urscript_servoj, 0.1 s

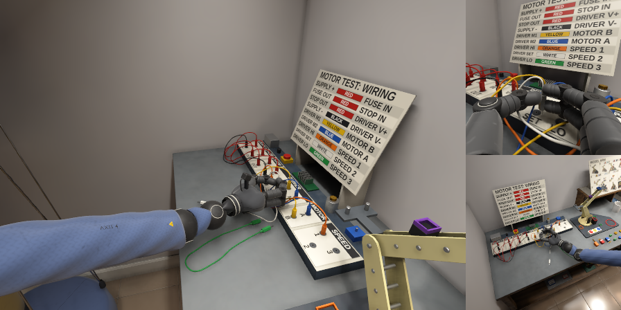R joints 23 38 -58 75 29 5 140, 934 -287 80, 96 28 -4, 28 -96 0, 1, tips 0 -14 159, 15 7 162, -15 12 161. Torso joints 934. Base. Camera 543 -840 538, 34 81 -47, 92 -39 0
servoj([0.3950, 0.6650, -1.0096, 1.3105, 0.5095, 0.0811, 2.4421])
rq_move(254)
set_thumb([0.000, -0.014, 0.159])
set_index([0.015, 0.007, 0.162])
set_middle([-0.015, 0.012, 0.161])
set_torso([0.934])
set_base([0.000, 0.000, 0.0000])

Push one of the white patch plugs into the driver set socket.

servoj([0.3983, 0.6513, -1.0088, 1.2958, 0.5082, 0.0858, 2.4383])
set_thumb([0.000, -0.001, 0.151])
set_index([0.015, -0.005, 0.154])
set_middle([-0.015, 0.001, 0.155])
